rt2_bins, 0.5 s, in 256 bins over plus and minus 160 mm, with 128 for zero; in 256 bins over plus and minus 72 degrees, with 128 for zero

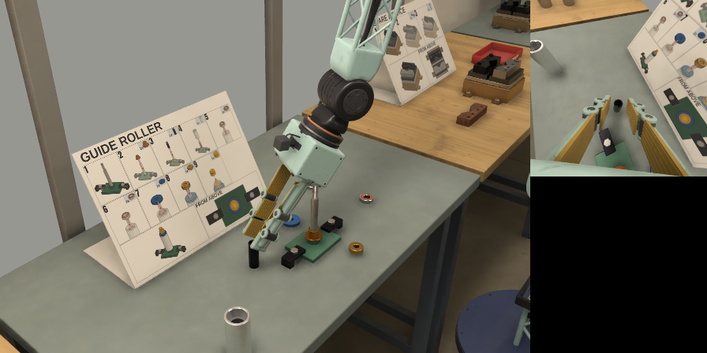R 807 -453 84, 47 -27 -84, -50 -86 0, 40. Camera 1548 198 816, -65 -56 -52, -64 77 -1

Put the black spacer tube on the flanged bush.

0 130 127 114 128 128 128 197
